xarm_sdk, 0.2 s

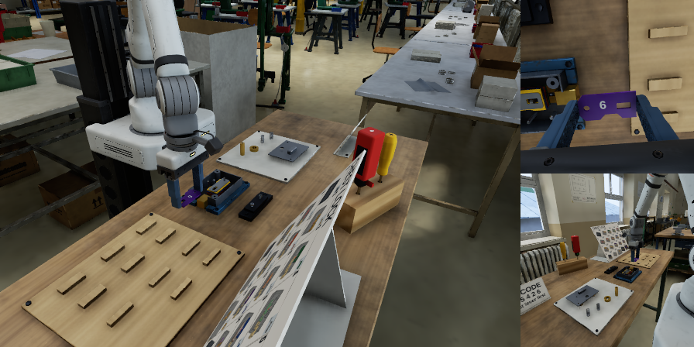R 414 -268 63, 0 -1 -100, 0 -100 1, 64. Base. Camera 843 -729 490, -40 75 -52, 87 48 2
arm.set_servo_cartesian([414.4, -267.6, 62.9, 179.6, 0.0, -0.1])
arm.set_gripper_position(495)
base.move(0.0, 0.0, 0.0)

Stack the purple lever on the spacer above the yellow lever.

arm.set_servo_cartesian([412.9, -204.8, 62.7, 180.0, 0.0, 0.0])
arm.set_gripper_position(435)
